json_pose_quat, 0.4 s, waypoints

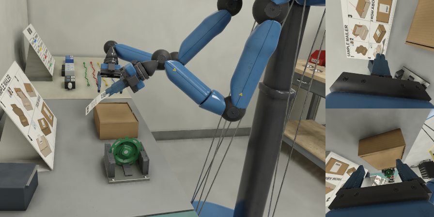R 606 -146 132, -3 67 -74, -100 -8 -4, 90. L 595 142 216, 82 11 -56, -56 -7 -83, 0. Base. Camera 543 1218 567, -13 -93 -35, -99 11 9
{"right": {"position": [0.606, -0.146, 0.132], "rotation": [0.258, -0.691, 0.626, 0.254], "gripper": 0.090}, "left": {"position": [0.595, 0.142, 0.216], "rotation": [0.353, -0.662, 0.585, -0.307], "gripper": 0.000}, "base": [0.000, 0.000, 0.000]}

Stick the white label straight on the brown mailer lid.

{"right": {"position": [0.599, -0.112, 0.096], "rotation": [0.256, -0.694, 0.623, 0.255]}, "left": {"position": [0.565, 0.046, 0.201], "rotation": [0.353, -0.666, 0.581, -0.307]}}
